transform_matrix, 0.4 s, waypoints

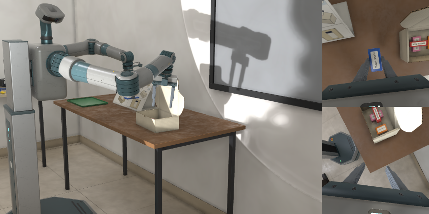R 542 -424 197, 0 21 -98, 86 -49 -10, 80. L 612 113 148, 10 1 -99, 4 -100 -1, 44. Base. Camera -518 -2315 652, 48 85 -21, 87 -49 0
right matrix: 0.503 0.864 0.002 0.542 0.845 -0.492 0.212 -0.424 0.184 -0.105 -0.977 0.197; gripper: 0.080
left matrix: 0.994 0.042 0.101 0.612 0.041 -0.999 0.014 0.113 0.102 -0.009 -0.995 0.148; gripper: 0.044
base: 0.000 0.000 0.000

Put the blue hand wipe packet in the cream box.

right matrix: 0.503 0.864 0.002 0.542 0.845 -0.492 0.211 -0.424 0.183 -0.104 -0.977 0.197
left matrix: 0.995 -0.002 0.104 0.629 -0.002 -1.000 -0.002 -0.057 0.104 0.002 -0.995 0.150; gripper: 0.028
